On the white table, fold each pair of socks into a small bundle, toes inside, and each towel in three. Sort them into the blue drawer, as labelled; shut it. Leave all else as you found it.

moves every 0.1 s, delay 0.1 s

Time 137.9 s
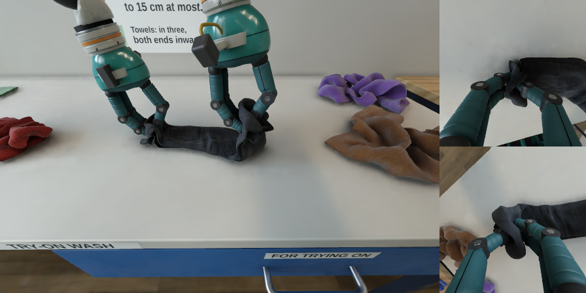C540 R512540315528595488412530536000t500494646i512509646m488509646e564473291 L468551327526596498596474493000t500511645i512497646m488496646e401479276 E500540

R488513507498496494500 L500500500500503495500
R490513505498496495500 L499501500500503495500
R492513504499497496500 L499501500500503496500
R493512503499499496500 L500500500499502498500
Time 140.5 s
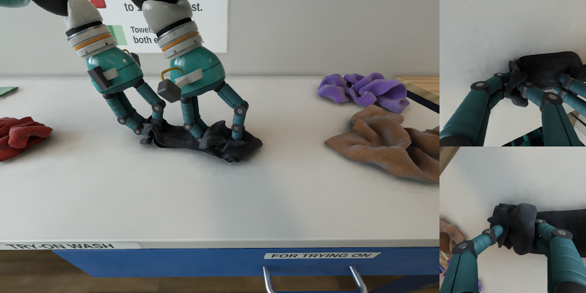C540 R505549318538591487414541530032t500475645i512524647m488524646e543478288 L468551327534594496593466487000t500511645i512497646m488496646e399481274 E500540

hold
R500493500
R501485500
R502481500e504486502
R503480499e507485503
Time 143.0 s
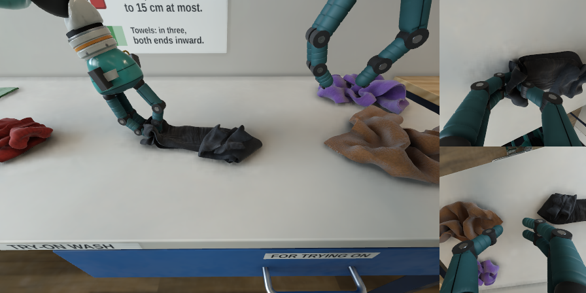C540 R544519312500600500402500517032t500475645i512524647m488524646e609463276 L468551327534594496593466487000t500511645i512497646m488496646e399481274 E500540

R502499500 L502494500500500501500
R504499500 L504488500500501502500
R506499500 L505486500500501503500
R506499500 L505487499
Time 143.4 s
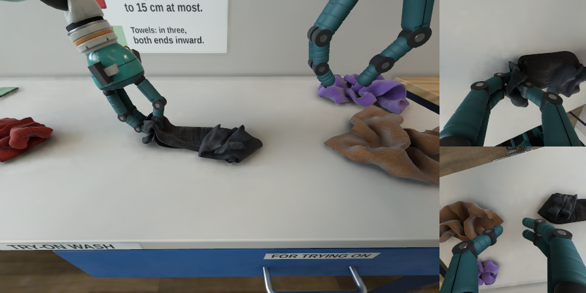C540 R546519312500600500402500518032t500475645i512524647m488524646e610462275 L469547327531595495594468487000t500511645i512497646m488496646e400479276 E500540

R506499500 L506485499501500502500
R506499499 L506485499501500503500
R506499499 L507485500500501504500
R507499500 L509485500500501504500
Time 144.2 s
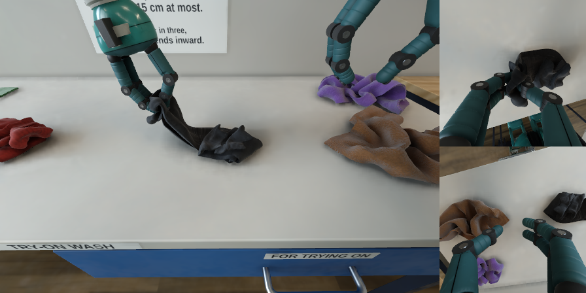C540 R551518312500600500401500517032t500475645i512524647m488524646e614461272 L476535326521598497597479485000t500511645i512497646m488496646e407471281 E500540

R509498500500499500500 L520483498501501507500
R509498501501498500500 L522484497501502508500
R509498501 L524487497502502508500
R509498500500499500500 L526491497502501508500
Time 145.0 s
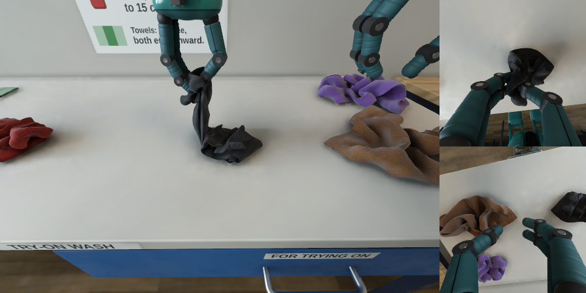C540 R560516312500600500401500512032t500475645i512524647m488524646e619460267 L496527323497600501598503480000t500510645i512497647m488496646e432463289 E500540

R510498500500498500500 L527505494502501508500
R511497500 L525507494502502508500
R511497500500499500500 L522507495502502508500
R510498500500499500500 L521509495502502508500
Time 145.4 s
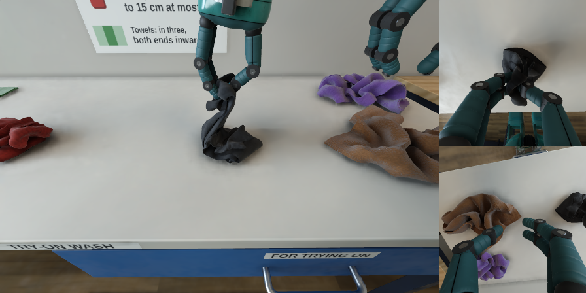C540 R564515312500600500401500510032t500475645i512524647m488524646e622458264 L507529321484599503596516478000t500510645i512497647m488496646e448463290 E500540

R510498500500498500500 L518511495502501508500
R509498500 L517513495502501507500
R509498500500499500500 L515514496502502506500
R510498500500499500500 L513515496502502506500
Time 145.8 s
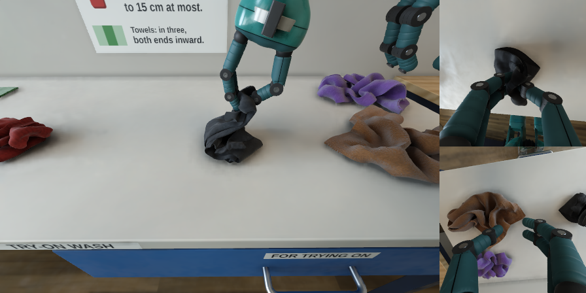C540 R568514312500600500400500508032t500475645i512524647m488524646e624457262 L514534319473596507593528477000t500510645i512497647m488496646e462465288 E500540

R511498500500498500500 L511514497502501506500
R511498500 L509513497501501505500
R511497500500498500500 L508512498501501504500
R512497500 L507512498501501503500
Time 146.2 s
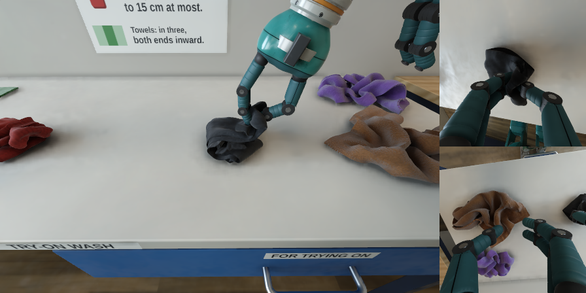C540 R574513312500600501400500505032t500475645i512524647m488524646e626456259 L519541318465593509590536476000t500510645i512497647m488496646e471469285 E500540

R513497500500498500500 L506512498501501503500
R513498500 L505512498501501503500
R508499500 L503507499501501502500
L501503500
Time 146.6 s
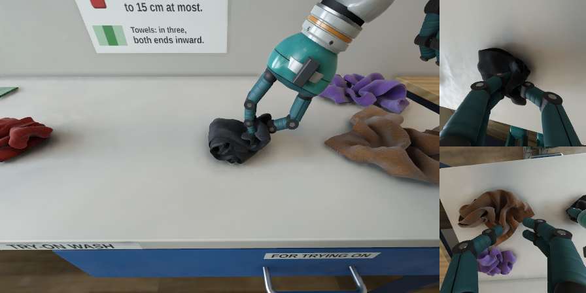C540 R578512312500600501400500504032t500475645i512524647m488524646e628456256 L521545317461592511588540475000t500510645i512497647m488496646e476472283 E500540

hold
hold
hold
hold
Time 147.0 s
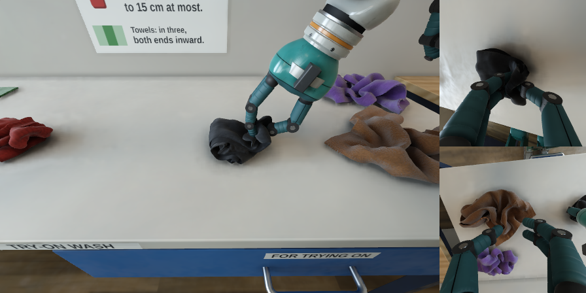C540 R578512312500600501400500504032t500475645i512524647m488524646e628456256 L521545317461591511588540475000t500510645i512497647m488496646e476472283 E500540

hold
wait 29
L500501498499501498500
L501502496498501495500
L501502496498501494500
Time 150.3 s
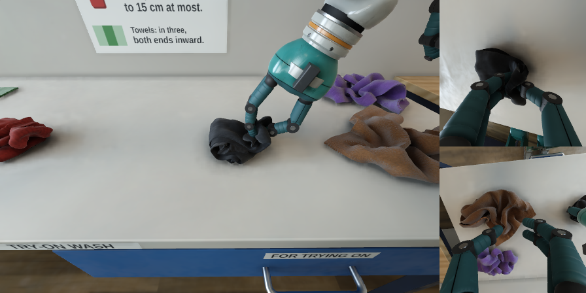C540 R578512312500600501400500504032t500475645i512524647m488524646e628456256 L521546316465593510589536473000t500510645i512497647m488496646e474472284 E500540

L500502496498501494500
L500503496498501494500
L500502496498501495500
L501501497499501497500
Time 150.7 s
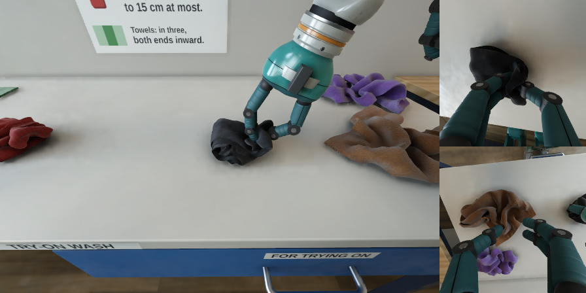C540 R578512312500600501400500504032t500475645i512524647m488524646e628456256 L521547314472596508591529471000t500510645i512497647m488496646e468472286 E500540

hold
hold
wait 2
L499500501t500478488i500517490m500517490
L497499501t500486492i500509494m500509494
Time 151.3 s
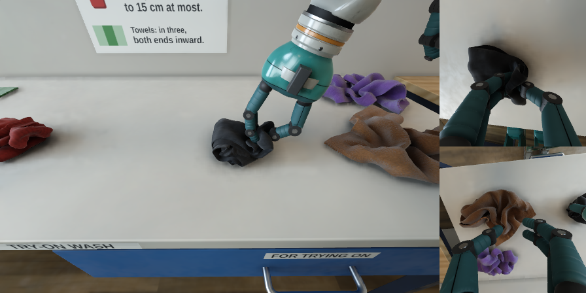C540 R578512312500600501400500504032t500475645i512524647m488524646e628456256 L521547314473596508591528471000t500510645i512497647m488497646e468472286 E500540

L496498501t500501498i500494498m500494498
L497498501t500512501i500483500m500483500
L497498502t500514502i500481501m500482501
L497499502t500514502i500484501m500484501
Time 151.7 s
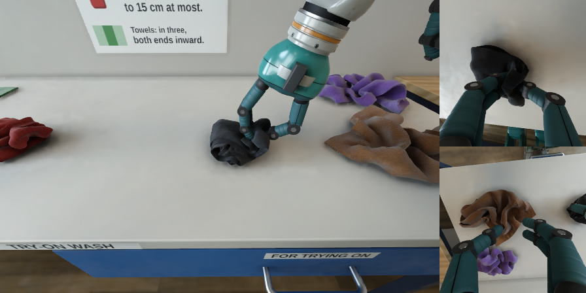C540 R578512312500600501400500504032t500475645i512524647m488524646e628456256 L520546315473596508592528471022t500520645i512481646m488482646e466472286 E500540

L497499501t500506501i500493501m500493501
L497499501t500501500
L497498501i500501500
L497498501i500501500m500501500
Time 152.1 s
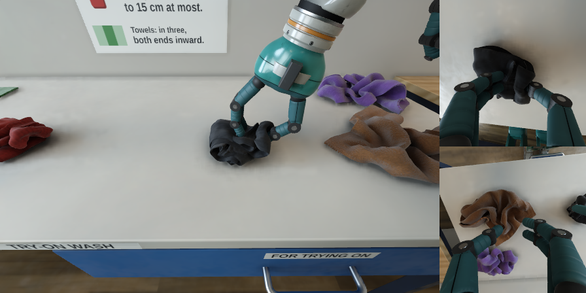C540 R578512312500600501400500504032t500475645i512524647m488524646e628456256 L519545315473596508591528471030t500524646i512477647m488477647e465471287 E500540

hold
hold
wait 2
L496495501499500497500
L492490503498500495500
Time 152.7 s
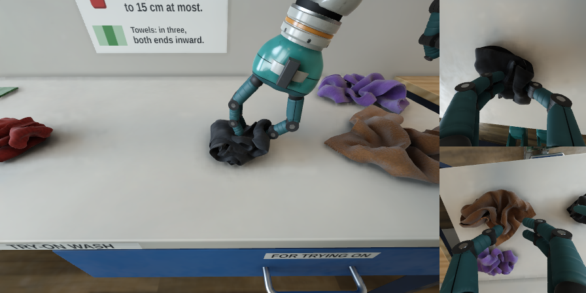C540 R578512312500600501400500504032t500475645i512524647m488524646e628456256 L518545315474596508592528471029t500523646i512478647m488478647e463470287 E500540

L490486504498499493500
L492484503498498492500
L493479502497496491500
L494476502497494491500
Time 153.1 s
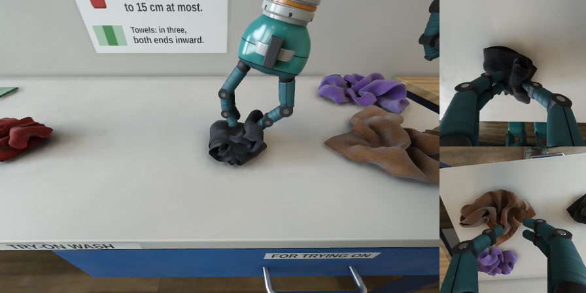C540 R578512312500600501400500504032t500475645i512524647m488524646e628456256 L515538317484599505595516472029t500523646i512478647m488478647e452467290 E500540

L493476504498492492500
L492477505499492494500
L492479506499492495500
L493482506499493496500
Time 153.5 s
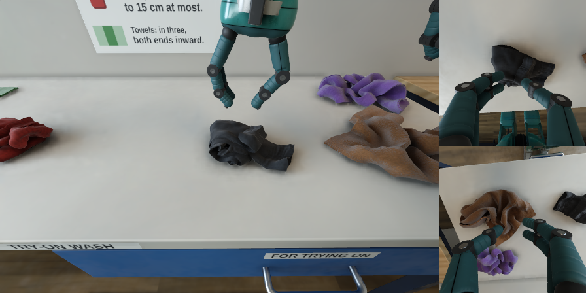C540 R578512312500600501400500504032t500475645i512524647m488524646e628456256 L512528318495600501598505483029t500523645i512478647m488478647e444463290 E500540

L493485505499494496500
L494488505499495497500
L497493504
hold
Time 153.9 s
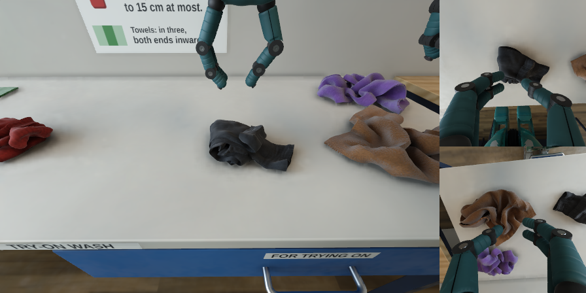C540 R578512312500600501400500504032t500475645i512524647m488524646e628456256 L509522321500600500600500491029t500523645i512478647m488478647e440461290 E500540

L500500500500500500500
hold
Lt500504500i500496500m500496500
L501500499500501498500t500512500i500487500m500487500
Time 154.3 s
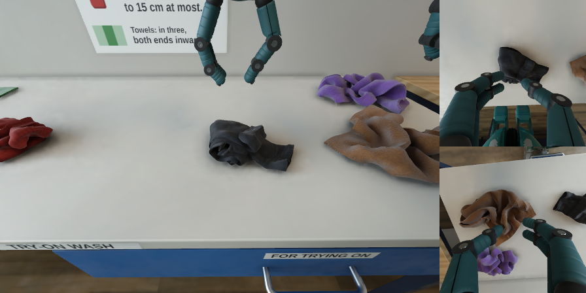C540 R578512312500600501400500504032t500475645i512524647m488524646e628456256 L509522321500600500600500491030t500524645i512478647m488478647e440461290 E500540

L503501498499503497500t500520500i500479500m500479500
L504501498499504496500t500522500i500478500m500478500
L505502498499504496500
L504503498499505496500
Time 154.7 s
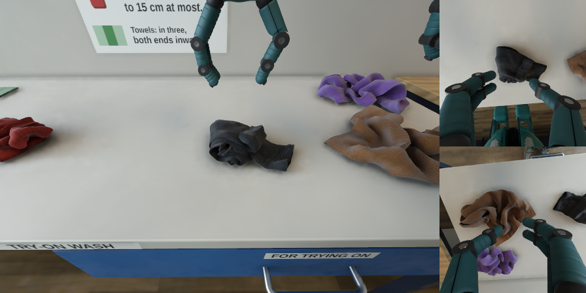C540 R578512312500600501400500504032t500475645i512524647m488524646e628456256 L511522320505600499599495487069t500544646i512458647m488458647e439462290 E500540

L504504498499505495500
L505505498499505494500
L506507498498506494500m500499500
L506509497498507494500
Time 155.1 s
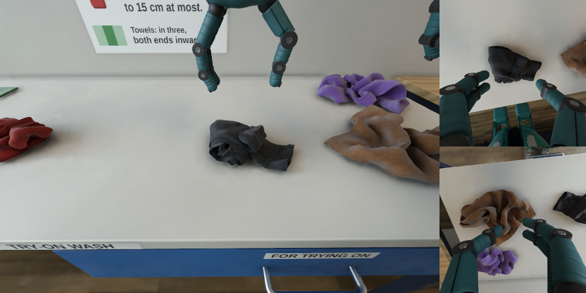C540 R578512312500600501400500504032t500475645i512524647m488524646e628456256 L513524319513599495597486478079t500549646i512453647m488453647e437466290 E500540

L506511497498507493500
L505512497498507493500
L505513497498507493500
L506513497499506493500
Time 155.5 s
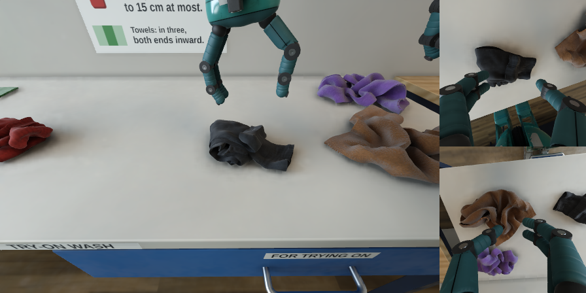C540 R578512312500600501400500504032t500475645i512524647m488524646e628456256 L516529318521597491592477470080t500549646i512453647m488452647e435471289 E500540

L506513498499506494500
L505512498499506494500
L504512498499505495500
L503512498499503497500
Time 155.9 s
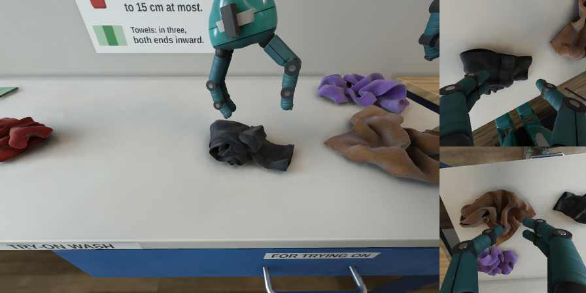C540 R578512312500600501400500504032t500475645i512524647m488524646e628456256 L518534316530595487587468462080t500549646i512453647m488452647e434477288 E500540

L504512498
L504513498
L503513499
L501508500
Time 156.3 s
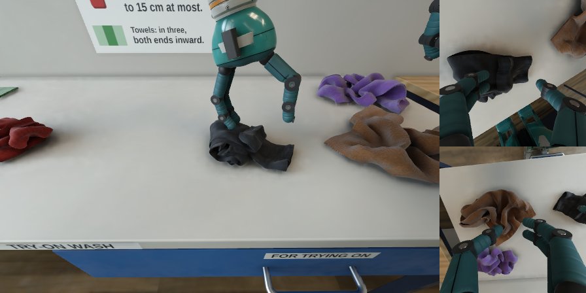C540 R578512312500600501400500504032t500475645i512524647m488524646e628456256 L520539316531594486586466461080t500549646i512453647m488452647e436480288 E500540

hold
L500500500
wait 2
L504501498
L507502496
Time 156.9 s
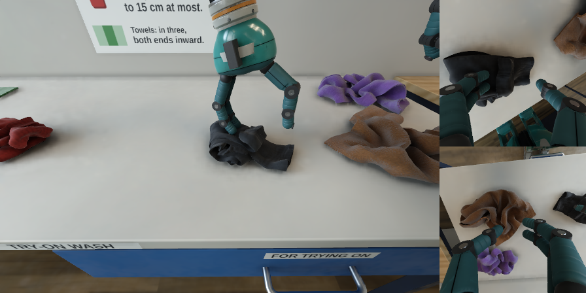C540 R578512312500600501400500504032t500475645i512524647m488524646e628456256 L520541316531594486586466461080t500549646i512453647m488452647e436480288 E500540

L509502496500501500500
L509501496
L509501496
L510502496
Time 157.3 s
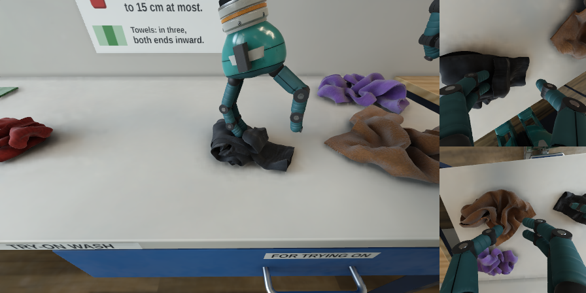C540 R578512312500600501400500504032t500475645i512524647m488524646e628456256 L524541314531594486585466460080t500549646i512453647m488452647e439481288 E500540

L511502495
L511502495
L512502494500500499500
L514502494
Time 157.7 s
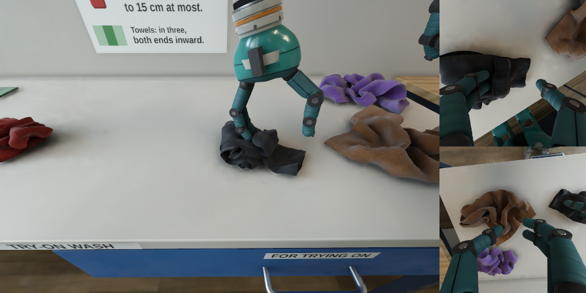C540 R578512312500600501400500504032t500475645i512524647m488524646e628456256 L529542312531594486585466460080t500549646i512453647m488452647e443482288 E500540

L514502493
L515503493
L516504493
L516504492
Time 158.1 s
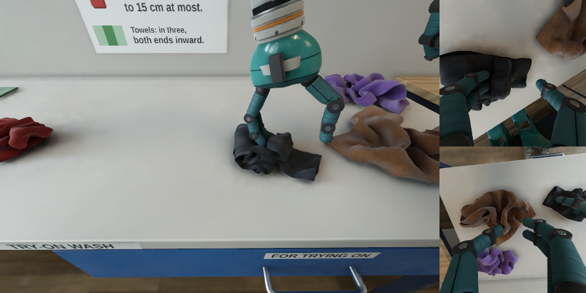C540 R578512312500600501400500504032t500475645i512524647m488524646e628456256 L536544308531594486585465460080t500549646i512453647m488452647e448482288 E500540

L515503492
L515501493
L514495494i500499500
L512489494
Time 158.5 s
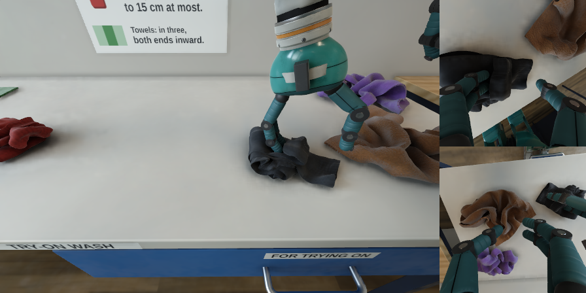C540 R578512312500600501400500504032t500475645i512524647m488524646e628456256 L541544306531594486585466460080t500549646i512453647m488452647e453482287 E500540

L507485497
L503484499
L500485500
L500486500
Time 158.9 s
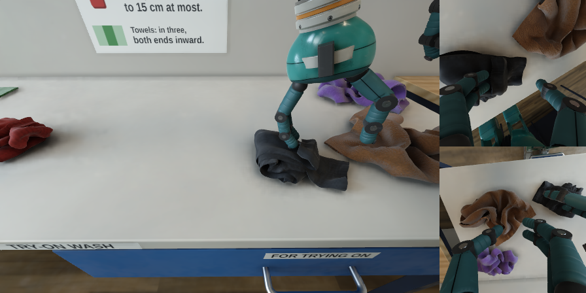C540 R578512312500600501400500504032t500475645i512524647m488524646e628456256 L544538304531594486585466460080t500549646i512452647m488452647e454479288 E500540

L499487501
L499487501
L498487501
L498488501
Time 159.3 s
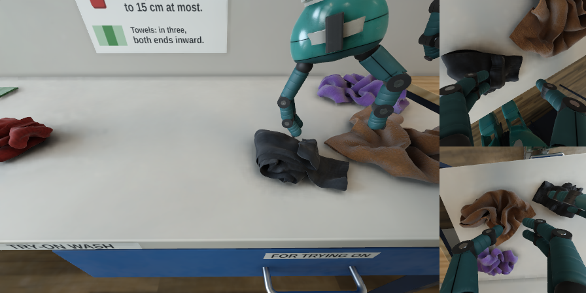C540 R578512312500600501400500504032t500475645i512524647m488524646e628456256 L544532304531594486585465460080t500549646i512452647m488452647e454476289 E500540

L498489501
L498490501
L498490501
L498491501
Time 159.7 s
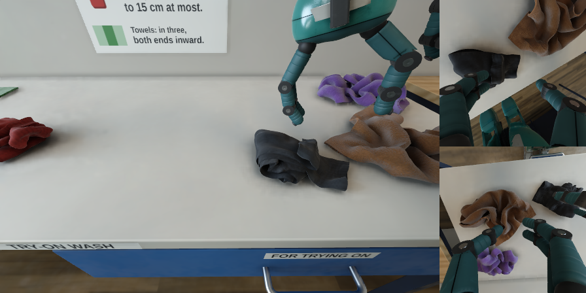C540 R578512312500600501400500504032t500475645i512524647m488524646e628456256 L543527305531594486585465460080t500549646i512452647m488452647e453473289 E500540

L498494501
hold
hold
hold
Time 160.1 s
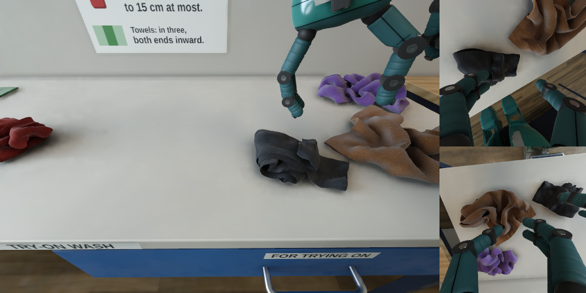C540 R578512312500600501400500504032t500475645i512524647m488524646e628456256 L542525305531594486585465460080t500549646i512452647m488452647e452472289 E500540

R497500495499501500500t500491500i500509500m500509500 L496500503499500499500t500495500i500504500m500505500
R494501490499502500500t500483500i500517500m500517500 L491500506499501498500
R492502488500503500500t500476500i500524500m500524500 L488501507499501498500t500496500i500504500
R492502488500504500500t500474500i500527500m500527500 L488502507499501498500t500498500i500505500m500505500
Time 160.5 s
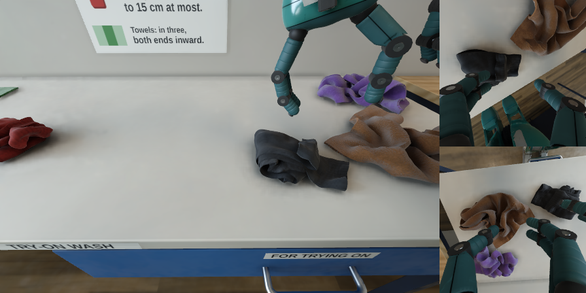C540 R576512308500600500400500507068t500456646i512542647m488542647e628455256 L538525308534593484584463460072t500545646i512456647m488456647e449473289 E500540

R492503487500504500500t500476500i500525500m500524500 L488502507498501498500t500498500i500505500m500505500
R492503487500504500500m500517500 L487502508498501497500t500496500i500505500m500505500
R491504488500504500500i500509499 L486503509499501497500t500496500i500505500m500505500
R490504488500505500500 L486504509499501497500t500495500i500505500m500505500
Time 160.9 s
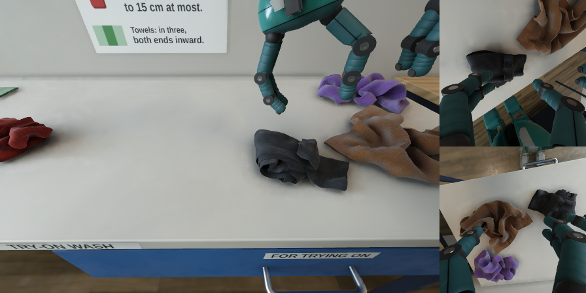C540 R573514303500600500401500512107t500437646i512562647m488562647e629456255 L534526311537591482582459459064t500541646i512460647m488461647e444475289 E500540

R489505487500506500500 L486505509498502497500t500495500i500505500m500505500
R489505488500506500500 L486506509498502497500t500495500i500505500m500505500
R488506489499506500500 L487507508498501496500t500495500i500505500m500505500
R487507490499506500500t500499500 L488507508498501496500t500495500i500505500m500505500
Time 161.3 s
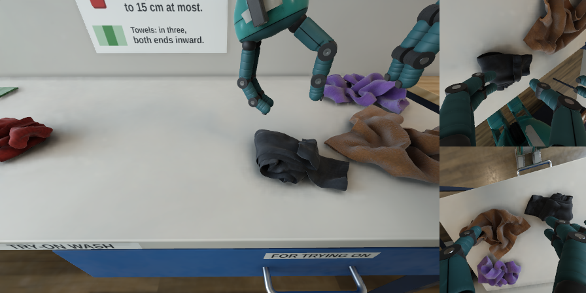C540 R568516298500600500402500521109t500437646i512563647m488563647e628456256 L528528314541589478578454459053t500536646i512466647m488467647e439479289 E500540

R487508492500506500500 L489508507498502496500t500495500i500505500m500505500
R487508494500506500500 L491508505498502496500t500495500i500505500m500505500
R486508496500506500500e494502509 L494509503498502496500t500495500i500506500m500505500
R486508497500507500500 L496509503498502496500t500495500i500506500m500505500
